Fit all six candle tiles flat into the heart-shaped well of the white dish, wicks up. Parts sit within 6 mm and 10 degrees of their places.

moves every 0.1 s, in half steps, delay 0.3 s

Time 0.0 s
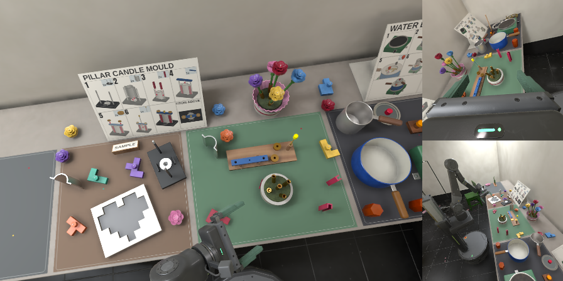C569 R518675258575545549537533413110e505576185

hold
B502497495
B509491483
R502500501 B517482467
R503502505 B525474453
B530467442
B532463435
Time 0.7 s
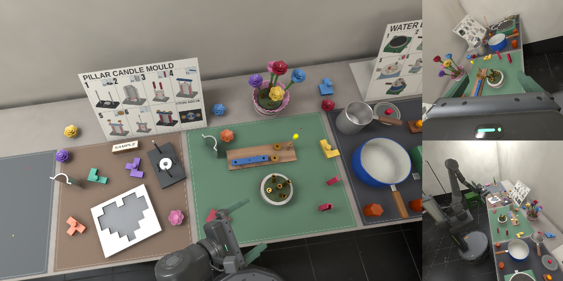C569 R525675263577545545533533411110e509576192

B533462433
B532464435
B529468442
B524474452
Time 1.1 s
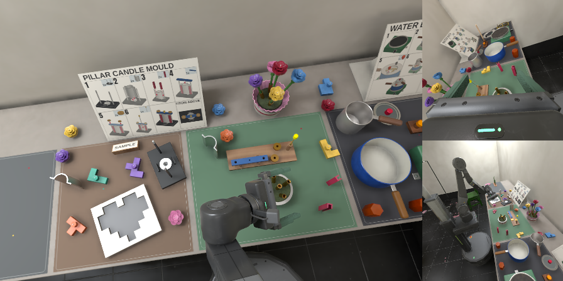C569 R555675284584545529515533407110e525576216

B517481466
B509490481
hold
hold
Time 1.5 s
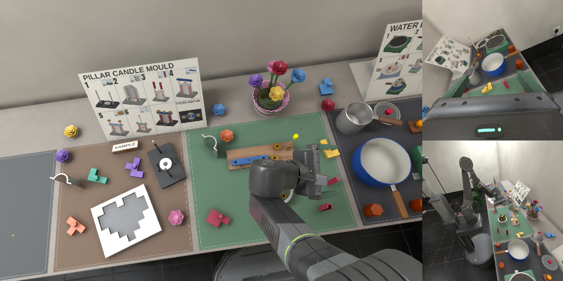C569 R581676295588545516500533405110e541576232

hold
hold
hold
hold
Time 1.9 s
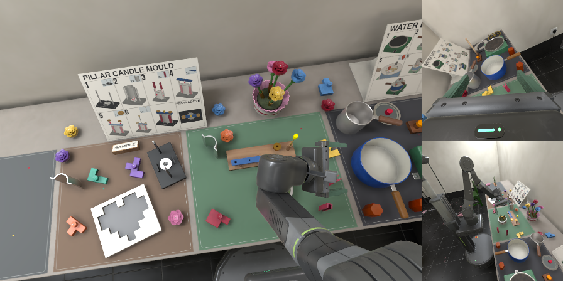C569 R582675295588545515500533406110e542576233

hold
E509503
E532513
E563525
E588535
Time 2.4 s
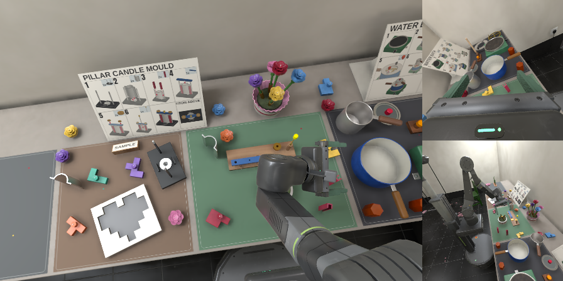C569 R582675295588545515500533406110e542576233

E595537
E581532
E551520
hold
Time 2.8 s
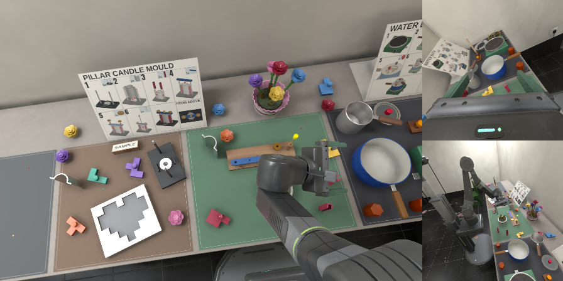C569 R582675295588545515500533406110e542576233

hold
hold
hold
hold
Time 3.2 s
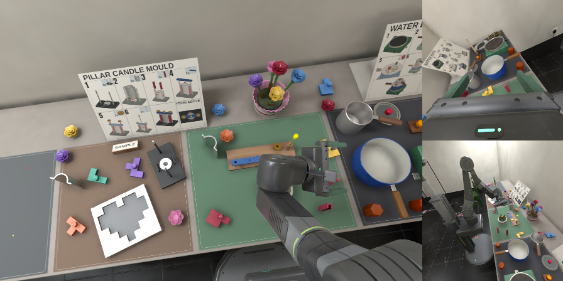C569 R582675295588545515500533406110e542576233

hold
R501500498514508502489
R501500498531516505479
R500498500547524509500
R500498500561532511468
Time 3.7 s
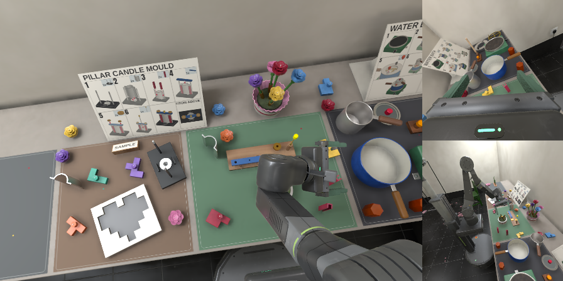C569 R582675295588545515497537407110e542576233

R501500498575540513500
R501500498586544514485
R501500498593546515500
R501500498593548517489
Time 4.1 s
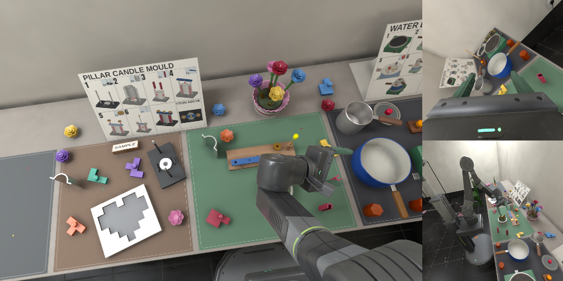C569 R582675295588545515473572436078e542576233

R500498500593548517500
R500498500593548517490
R499500497593548517500
R501500498592548516500
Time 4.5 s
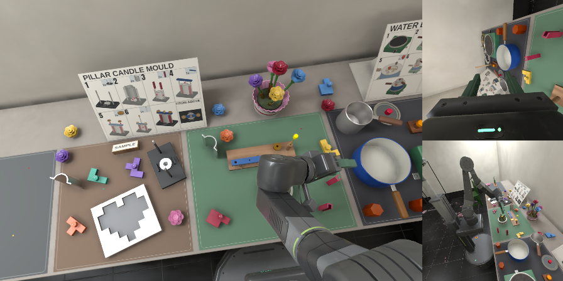C569 R582675295588545515453588511056e542576233

R500500500585544516500
R500500500577540514500
R501498498567536512500
R501498498558530509500
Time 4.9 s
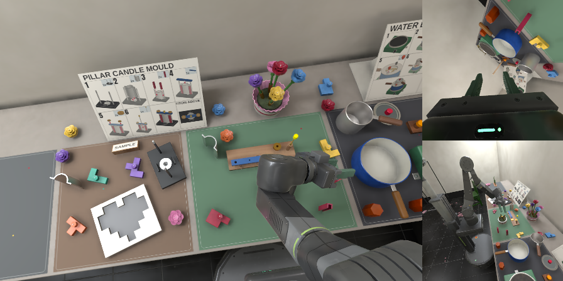C569 R582675295588546516460550577046e542576233

R501500503547524509500
R503500508538518509500
R508500517533516509500
R511500527531514510500
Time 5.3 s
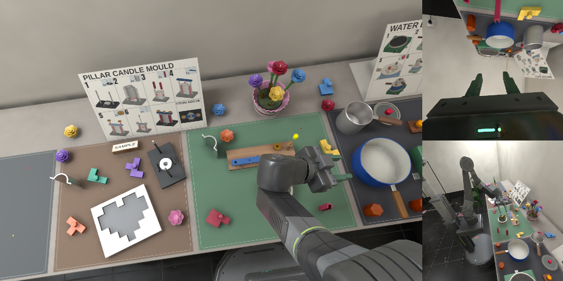C569 R582675295588546515479507598046e542576234

R517502539530514512500
R520502547531514514500
R524504558530514516500
R527504566530514516500
